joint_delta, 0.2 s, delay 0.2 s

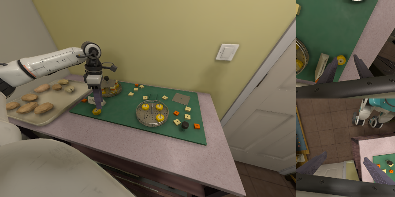R joints 147 52 -121 98 -55 103 -140, 400 -300 263, 0 0 -100, 0 100 0, 128. L joints 107 83 -99 103 -84 108 -22, 344 474 77, -18 3 -98, -66 -74 10, 56. Torso joints 366. Base. Head 32 39. Camera 143 45 432, 66 41 -63, 52 -85 0

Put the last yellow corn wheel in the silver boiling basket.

L468486480473452520626500 B500500500
